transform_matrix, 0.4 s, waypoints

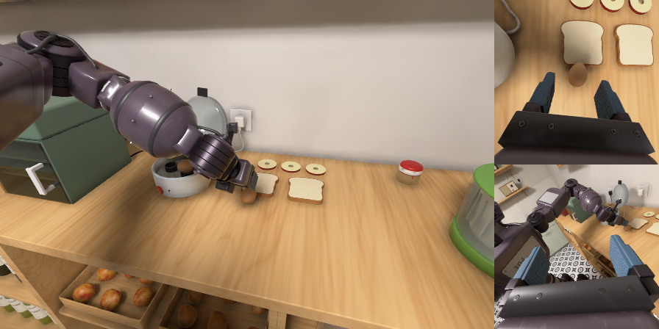R 495 -100 408, -28 96 -7, 94 25 -23, 94. L 573 421 97, 55 41 -72, 59 -81 -1, 63. Camera 338 -24 430, 43 75 -50, 86 -51 -2
right matrix: 0.198 0.940 -0.276 0.495 0.128 0.254 0.959 -0.100 0.972 -0.225 -0.070 0.408; gripper: 0.094
left matrix: 0.589 0.590 0.552 0.573 0.420 -0.807 0.415 0.421 0.690 -0.012 -0.724 0.097; gripper: 0.063

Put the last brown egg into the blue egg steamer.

right matrix: 0.198 0.940 -0.276 0.495 0.127 0.255 0.959 -0.100 0.972 -0.225 -0.069 0.409
left matrix: 0.596 0.574 0.561 0.574 0.412 -0.819 0.400 0.417 0.689 -0.007 -0.725 0.096
